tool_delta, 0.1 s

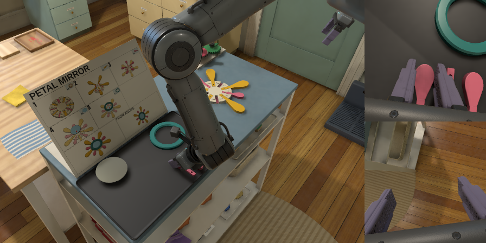R 641 677 1213, -36 93 8, 30 3 95, 94. L -13 789 609, -44 80 40, 67 0 74, 29. Base. Camera 813, 0 71 71, 100 0 0

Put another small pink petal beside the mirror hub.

R500500500 L500500500500500500489 B500500500
